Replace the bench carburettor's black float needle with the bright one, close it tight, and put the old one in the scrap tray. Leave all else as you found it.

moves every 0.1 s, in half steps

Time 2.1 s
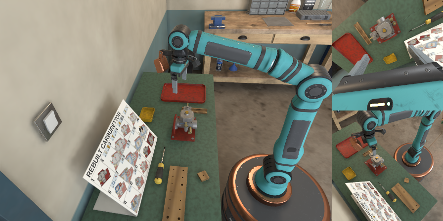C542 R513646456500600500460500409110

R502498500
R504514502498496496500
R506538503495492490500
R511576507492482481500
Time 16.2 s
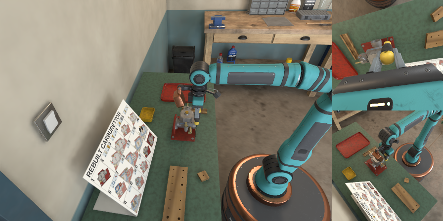C542 R533679438500600500486500401031

R510456499
R510436501
R508424503
R505422506500502500500
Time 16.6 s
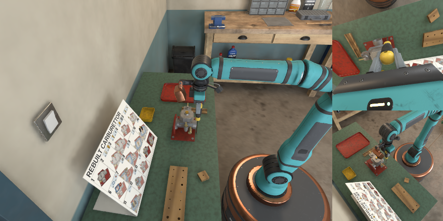C542 R534670438499600500486500401031

R503422506
R501424506
R501424506
R497428508500502500500
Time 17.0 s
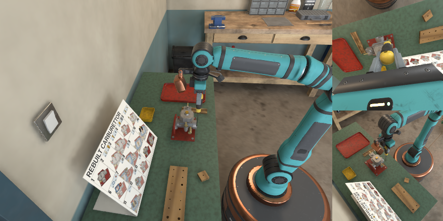C542 R534657439500600500485500401031

R482450518
R467478526
R466502524
R479510512
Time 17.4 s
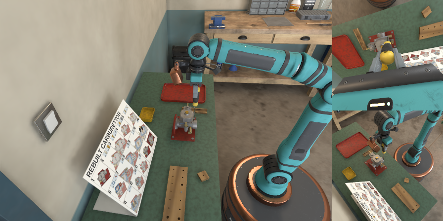C542 R529651443500600499484499401031

R496506502
R502502500
hold
hold
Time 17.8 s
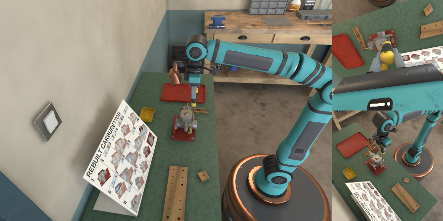C542 R528652444500600500485500401031

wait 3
R502502500
R502508500
hold
hold
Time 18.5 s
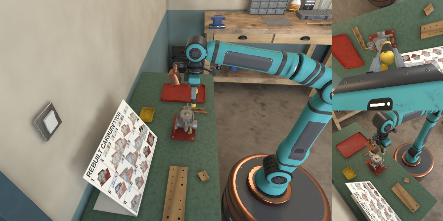C542 R528653444500600500485500401031

hold
hold
R502498500500456500500
R502498500500410500500
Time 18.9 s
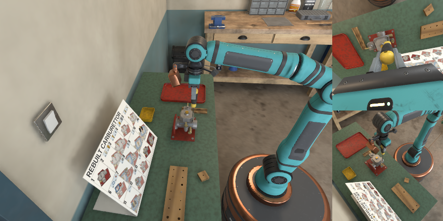C542 R528654444500600500489500401031

R502498500500374500500
R502498500500366500500
R504498500500366500500
R504498500500364500500
